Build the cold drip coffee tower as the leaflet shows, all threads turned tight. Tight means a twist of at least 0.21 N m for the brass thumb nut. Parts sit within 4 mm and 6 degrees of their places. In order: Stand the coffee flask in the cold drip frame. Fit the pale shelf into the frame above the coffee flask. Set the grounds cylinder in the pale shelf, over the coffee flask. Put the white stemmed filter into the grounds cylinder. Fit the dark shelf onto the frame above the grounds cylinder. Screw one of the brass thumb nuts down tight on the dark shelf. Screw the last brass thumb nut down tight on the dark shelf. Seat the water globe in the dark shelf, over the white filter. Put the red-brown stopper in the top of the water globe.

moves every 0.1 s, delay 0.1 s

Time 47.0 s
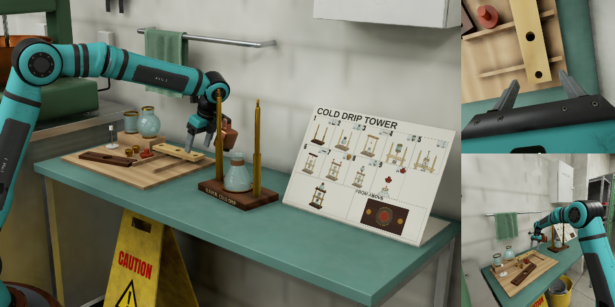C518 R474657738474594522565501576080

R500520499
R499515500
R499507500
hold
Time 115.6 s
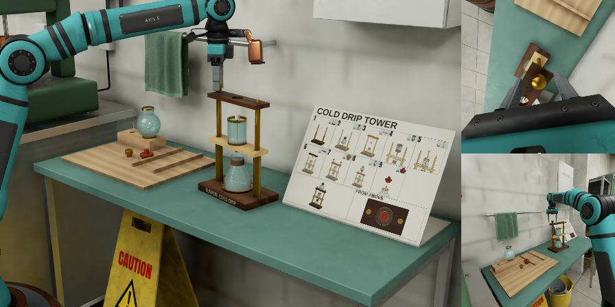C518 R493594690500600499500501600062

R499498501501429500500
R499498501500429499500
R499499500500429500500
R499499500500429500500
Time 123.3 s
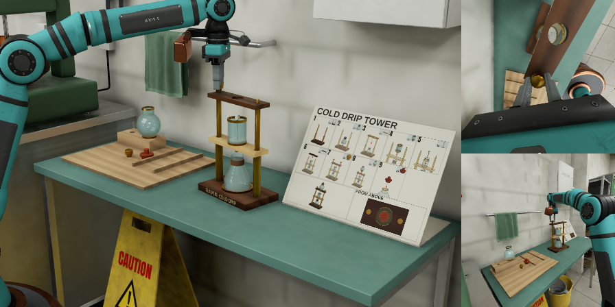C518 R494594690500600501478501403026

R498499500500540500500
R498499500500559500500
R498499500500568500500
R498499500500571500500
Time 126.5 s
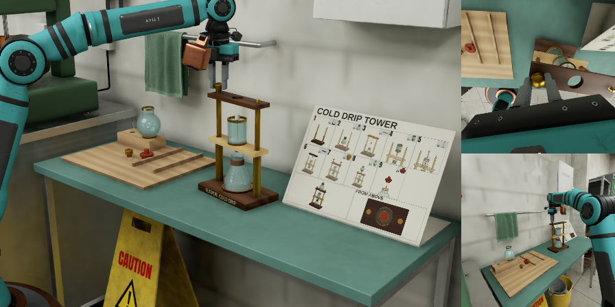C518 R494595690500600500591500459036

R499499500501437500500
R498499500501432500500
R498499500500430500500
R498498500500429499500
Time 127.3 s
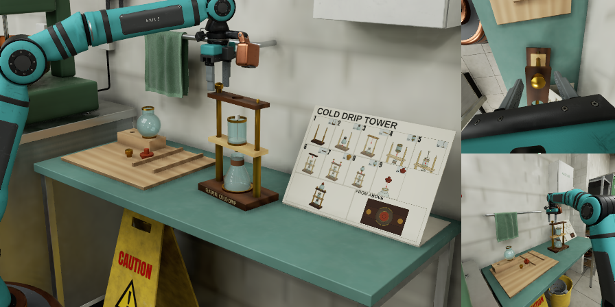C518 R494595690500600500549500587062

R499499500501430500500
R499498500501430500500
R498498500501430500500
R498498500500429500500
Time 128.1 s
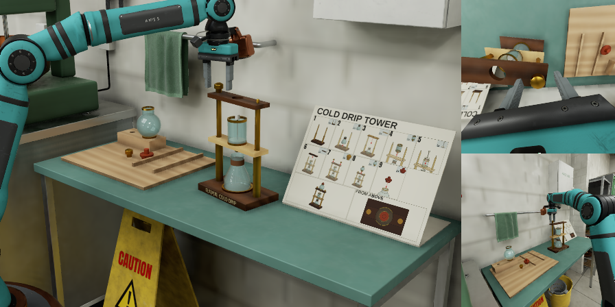C518 R493595690500600500410500544062

R499498500500429500500
R498498500500430500500
R498499501500430500500
R498499500500430500500
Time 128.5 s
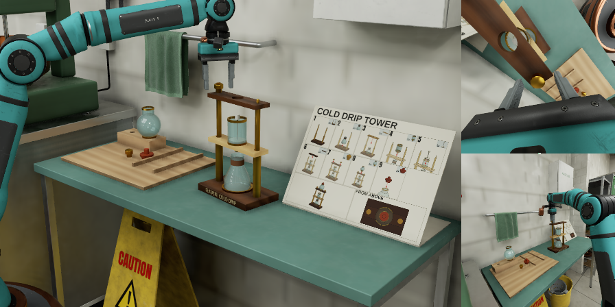C518 R494595690500600500407500464062

R498499500500429500500
R499498500500429500500
R499499500500430500460
R499499501500448500460
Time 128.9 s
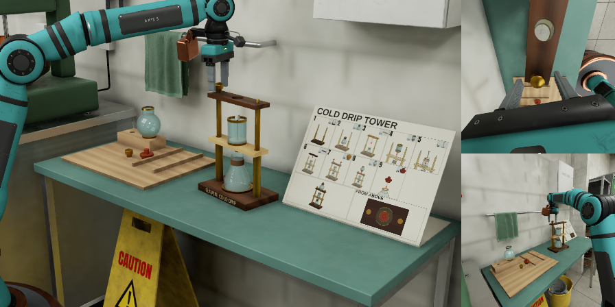C518 R493595690500600500462501408062

R498499500499470500460
R498498500499489500467
R498498500499499500500
R498498500499518500500
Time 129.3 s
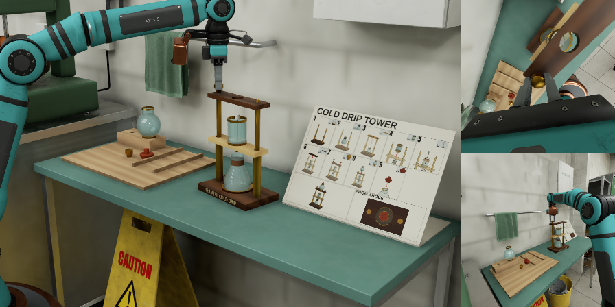C518 R494595690500600501507501400026

R498498500499541500500
R498498500499559500500
R498498500500568500500
R498498500500570500500
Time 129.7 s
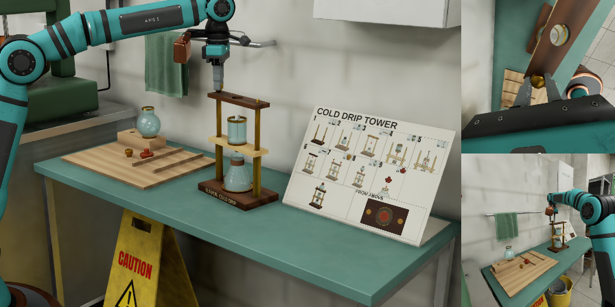C518 R494595690500600500472500404026

R498498500500571500500
R498498500500571500500
R498498500500571500500
R497498500500570500500
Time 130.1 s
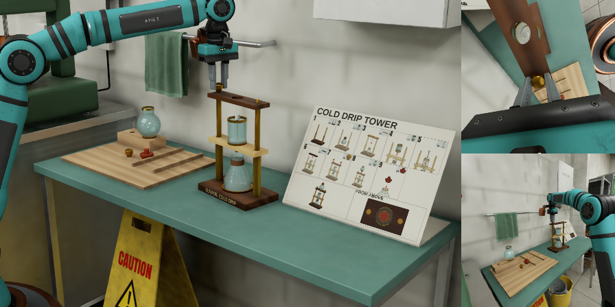C518 R494595690501600500411501454026

R497498500500570500500
R497498500500571500500
R497498501500571500500
R497498501500571500500
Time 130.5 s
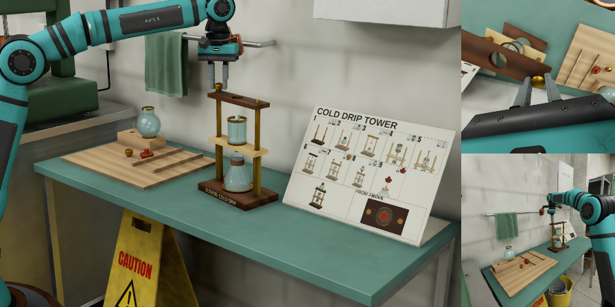C518 R494595690501600500405501533026

R497498501500571500500
R497498501500571500500
R497498501500571500500
R497498501500570500500
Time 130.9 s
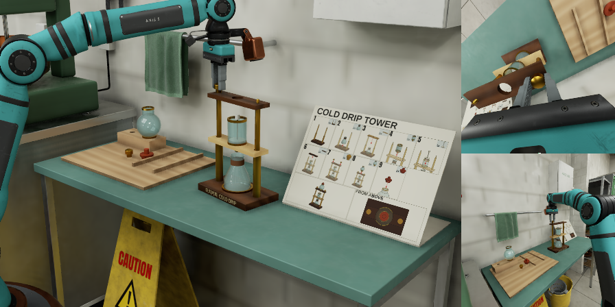C518 R494595690500600499459501591026

R497498501500570500500
R498498501500571500500
R498498501500571500500
R498498501500571500500
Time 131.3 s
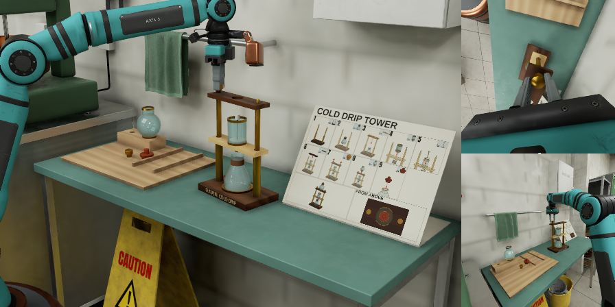C518 R494595690500600499538501592026

R498498501500571500500
R498498501500571500500
R498498501500570500500
R498498501500556500500
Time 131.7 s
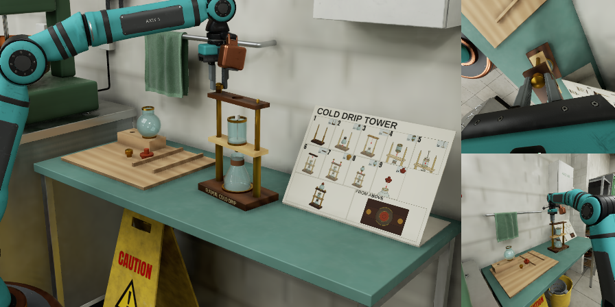C518 R494595690500600500594500535026

R498498501500535500500
hold
hold
hold
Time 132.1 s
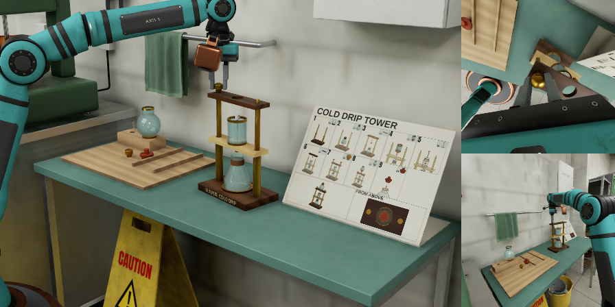C518 R494595690500600500599500485026

hold
R498498501500487500536
R498498501500472500500
R498498501500454500500
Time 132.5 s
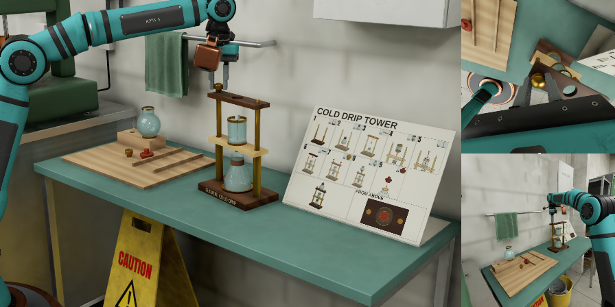C518 R494595690500600500599500487038

R499499500500441500500
R499499500500433500500
R498499500501430500500
R498498500501429500500
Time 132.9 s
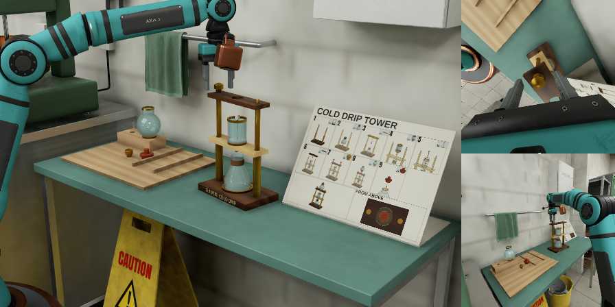C518 R494595690499600500589501545062

R498498500501429499500
R498498500500429499500
R498499500500430499500
R498499500500430500500
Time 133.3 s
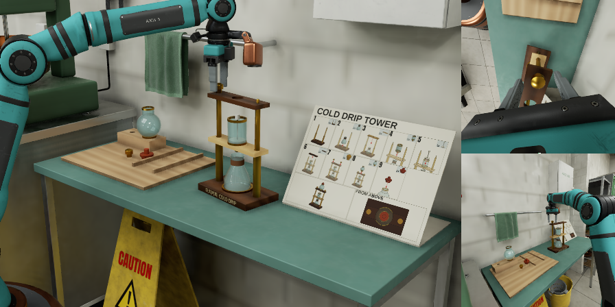C518 R494595690500600500528500596062

R499499500500430500500
R499498500500429500500
R499498500501429500500
R498498500501429500500
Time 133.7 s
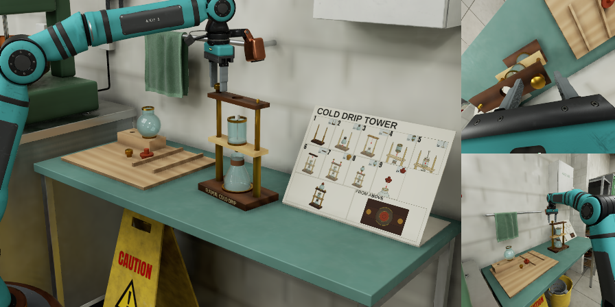C518 R494595690500600499450501587062

R499499500501429500500
R499499500500429500500
R499499500500429500500
R498499500500430500500
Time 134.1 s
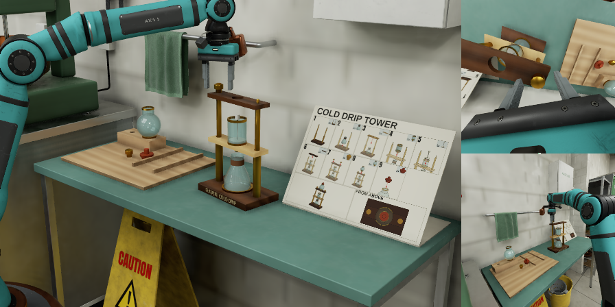C518 R494595690500600500403500522062

R498498500500430500500
R498498500500430500500
R499498501500429500500
R499499501500429500500
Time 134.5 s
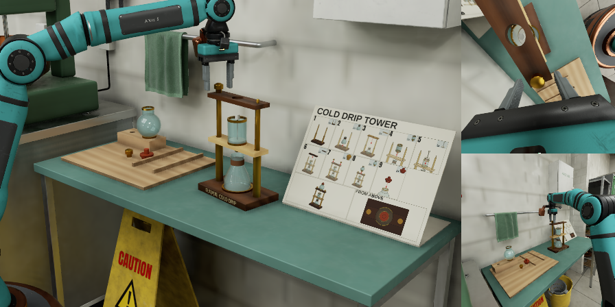C518 R493595690500600500417500445062

R499499500500433500460
R498499500500452500460
R498498500500474500460
R498498500500491500461
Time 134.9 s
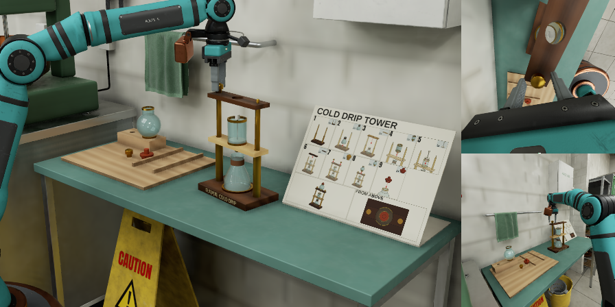C518 R494595690500600501477501403039

hold
hold
R498498500499504500500
R498499500499522500500
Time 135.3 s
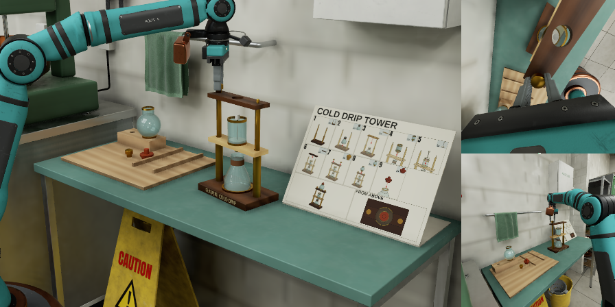C518 R494595690500600501485501401026

R498499500500543500500
R498499500500560500500
R498499500500568500500
R498499500500570501500
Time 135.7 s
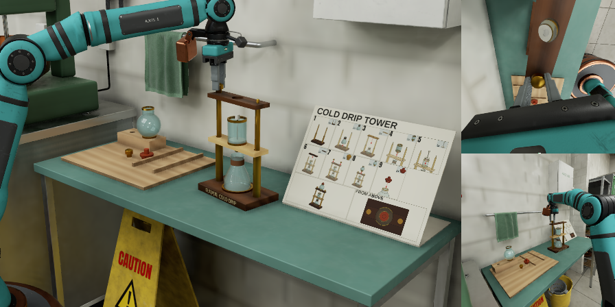C518 R494595690500600501450501413026

R498499500500571501500
R497499500500571501500
R497499500500571500500
R497499500500571500500
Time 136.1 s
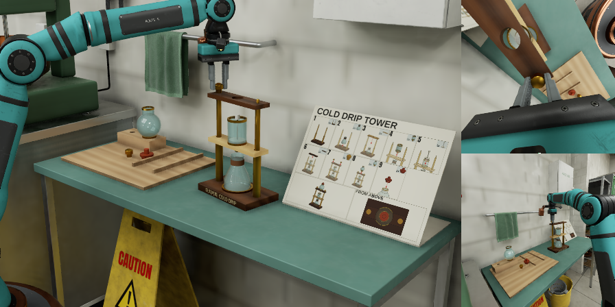C518 R494595690500600500403501476026

R497499501500572501500
R497499501500572501500
R497499501500572501500
R497499501500571501500
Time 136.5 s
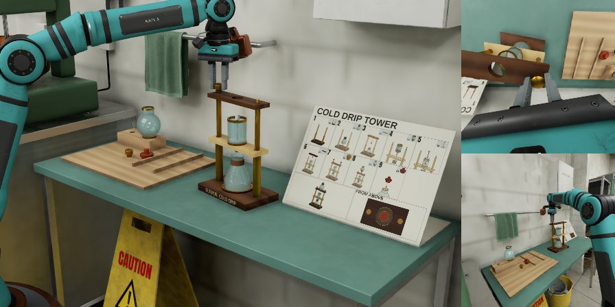C518 R494595690501600500416500554026

R497499501500571501500
R497499501500571501500
R497499501500571500500
R498499501500571500500
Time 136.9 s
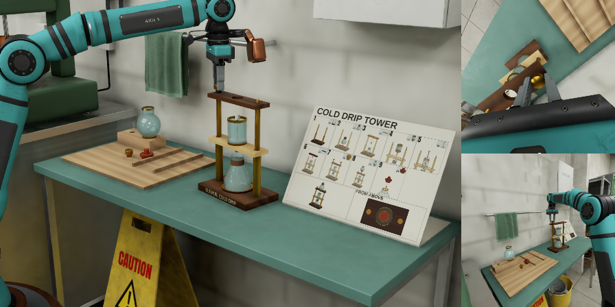C518 R494595690500600500482500598026

R498499501500572500500
R498499501501572500500
R498499501501572500500
R498499501501571500500
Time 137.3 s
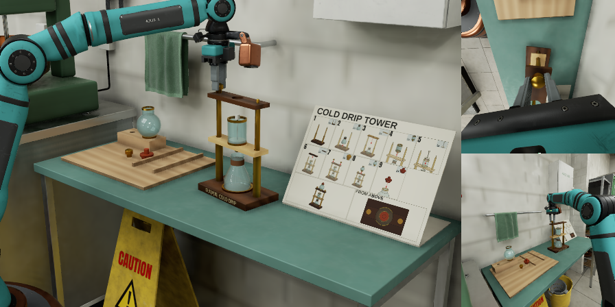C518 R494595690500600499559500580026

R498499501501571500500
R498499501500571500500
R498499501500570500500
R498499501500563500500
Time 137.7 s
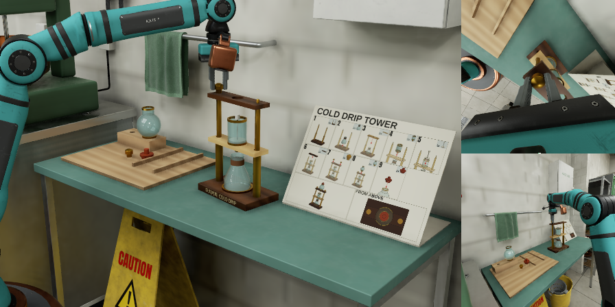C518 R494595690500600500599500512026

R498499501500552500500
R499498501500534500500
hold
hold
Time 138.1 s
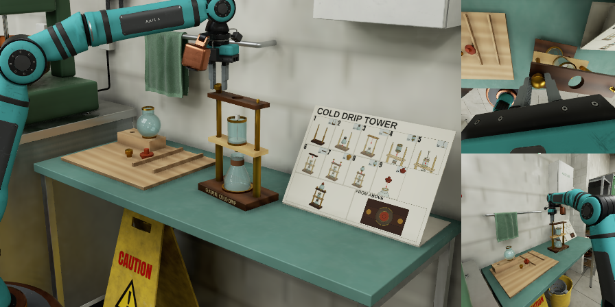C518 R494595690500600500588500452026

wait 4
R498498500
hold
hold
R498498499500493500536
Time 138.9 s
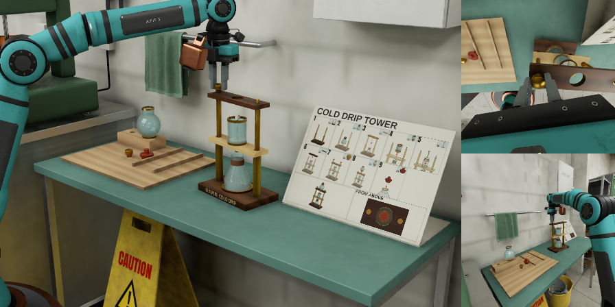C518 R494595690500600500585500448026

R498498499500482500500
R498498499500463500500
R498499500500447500500
R498499501500435500500
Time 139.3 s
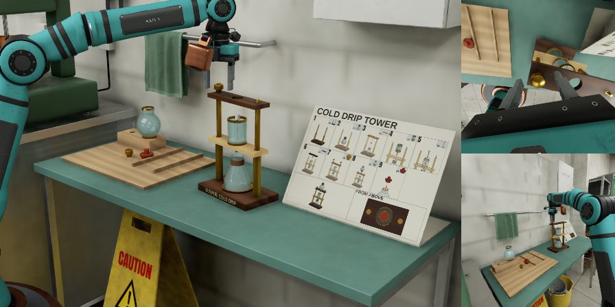C518 R494595690500600500595500470062

R498499500500431500460
R498498500500444500460
R498498500500466499460
R498498500500486499463
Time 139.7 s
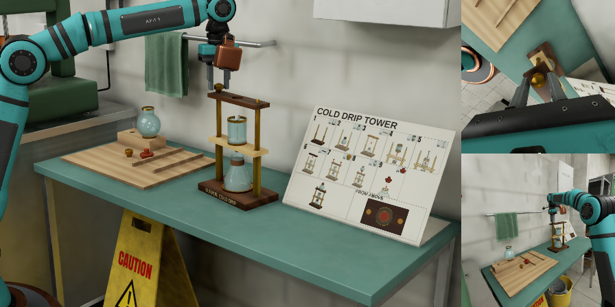C518 R494595690499600500592501540028

hold
R497498500500508500500
R497498500500523500500
R498498500500536500500
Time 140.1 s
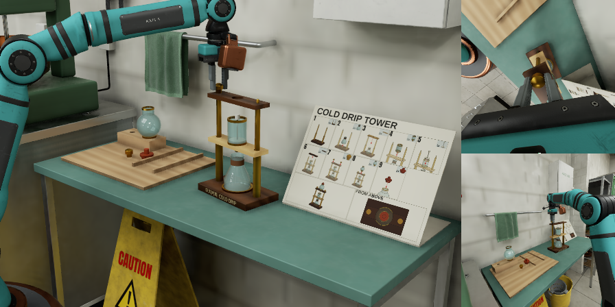C518 R494595690500600500590500543026

R498498500500544500500
R498498500500538500500
R498498500500525500500
hold
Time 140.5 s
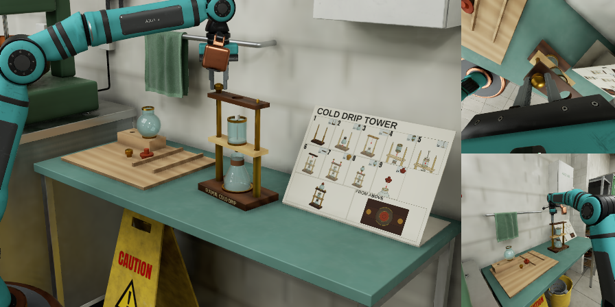C518 R494595690500600500600500503026

hold
hold
R498499500500502500515
hold
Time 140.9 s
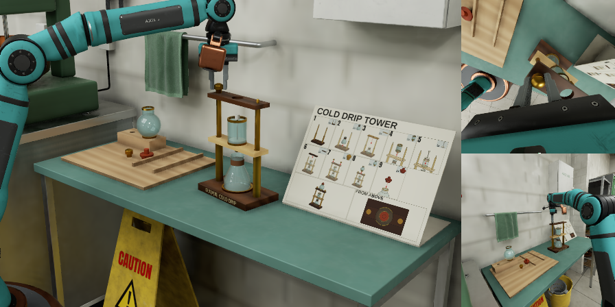C518 R494595690500600500600500498026

hold
hold
hold
hold
R498498500
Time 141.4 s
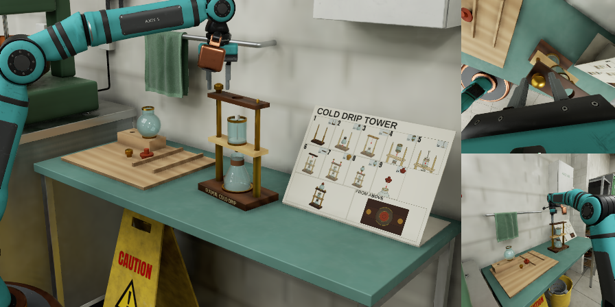C518 R494595690500600500600500496041

hold
R498494500
R498488500
R495479501
R489471503
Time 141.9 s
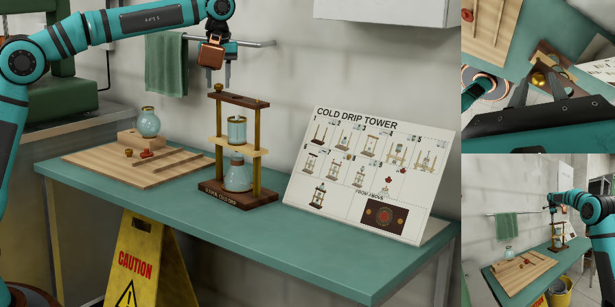C518 R493593690500600500600500496041

R475472507
R460479511
R447495518500497500500
R441511526500492500500
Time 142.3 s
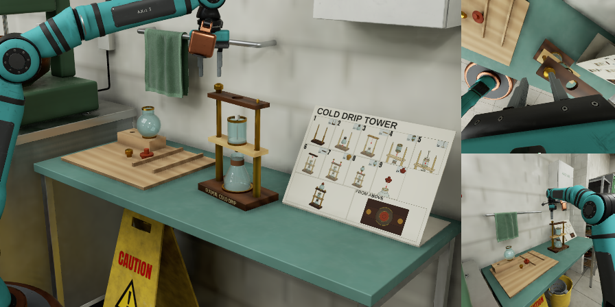C518 R485586692500600500600500496041

R441526534500487500500
R443537539500482500500
R447544542500480500500
R450548543500478501500
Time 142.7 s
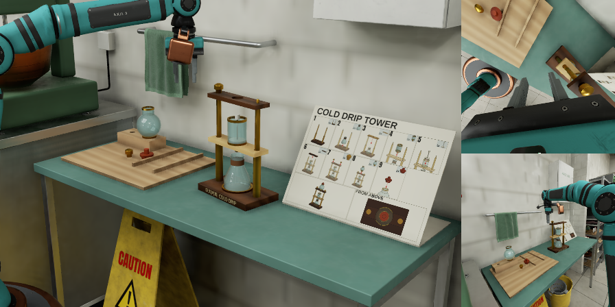C518 R466594703500600500599500511041

R453550544500477501500
R455552544500476500512
R455552544501475500500
R455552544501476500500
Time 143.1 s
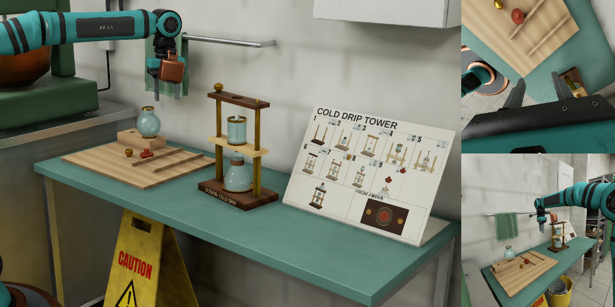C518 R451611718500600499593500537053

R455552544501476500500
R456552545500476500500
R456552545500476500500
R457552545500476500500
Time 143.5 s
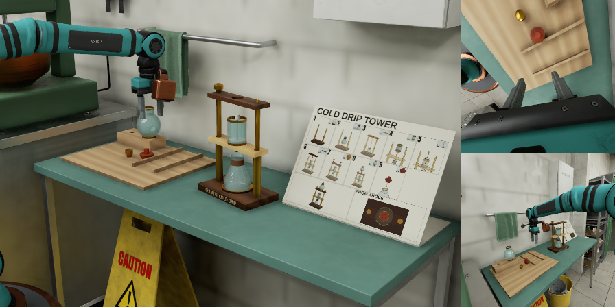C518 R436629732500600499579500561053

R457551543501476500500
R458550542501477500500
R462545538501479500500
R468538532501482500500
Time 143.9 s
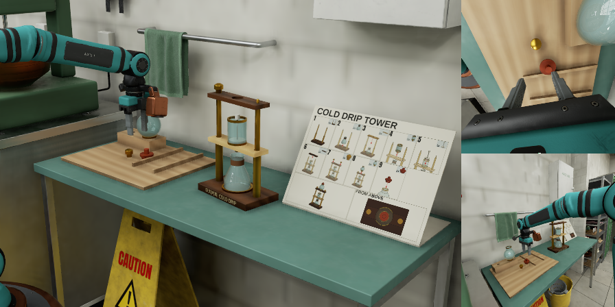C518 R422647747501600499559500581053

R476528524501486500500
R483519516501491500500
R490510509500495500500
R496504504
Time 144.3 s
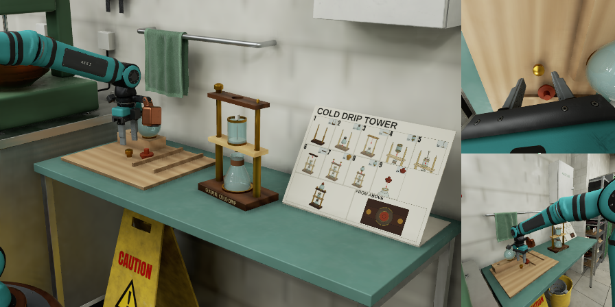C518 R414656755501600500546500589053

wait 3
R499499499
hold
R500500499
hold
hold
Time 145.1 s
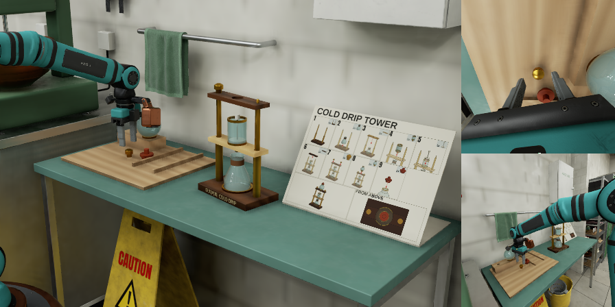C518 R413657756501600500545500589053

hold
R500499498
R500503498
R500508498
R500516499501500501500
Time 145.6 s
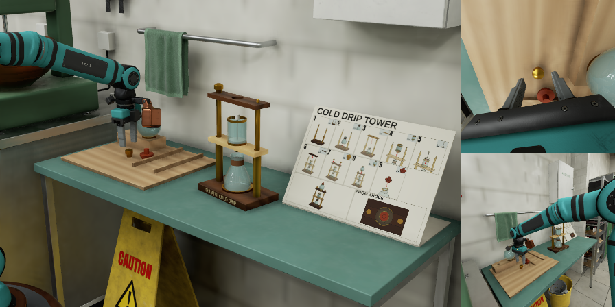C518 R413658755501600500545500589053

R499521499
R500520499
R500514499500500500500
R500508499
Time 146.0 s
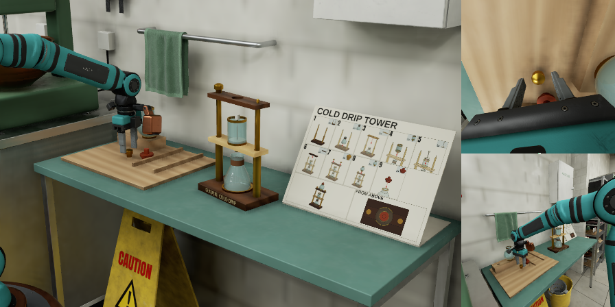C518 R414664755500600500545500589053

hold
R499500499
R499499499500500500460
R499498499500500500460
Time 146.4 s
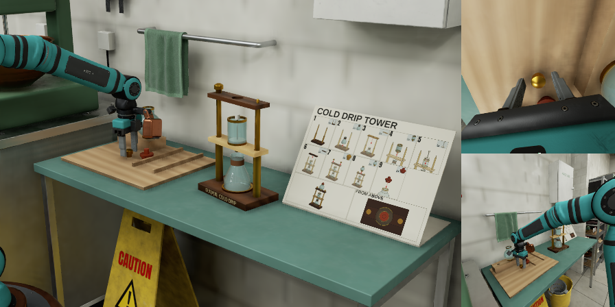C518 R414666755500600500545500589053

R500499499500500500460
hold
R500499499
hold
R499498499500500500460
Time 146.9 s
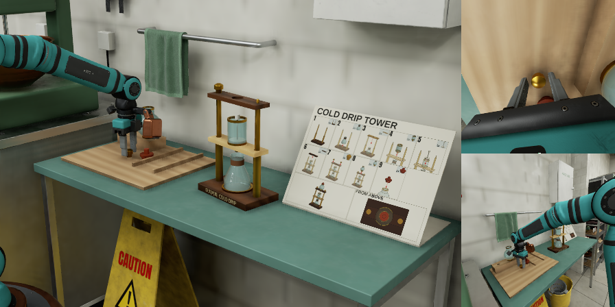C518 R414666755500600500545500589030

hold
hold
R500495499
R500491499
R500482499
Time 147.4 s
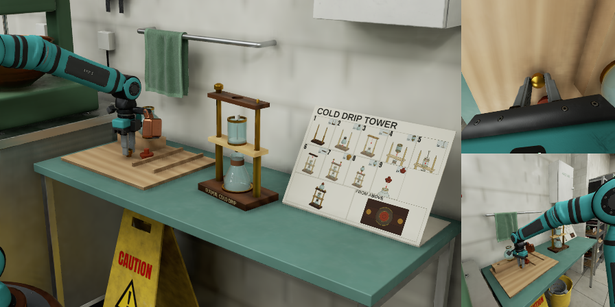C518 R413666755500600500545500589026

R500475499
R500471499
R500472499
R499478499
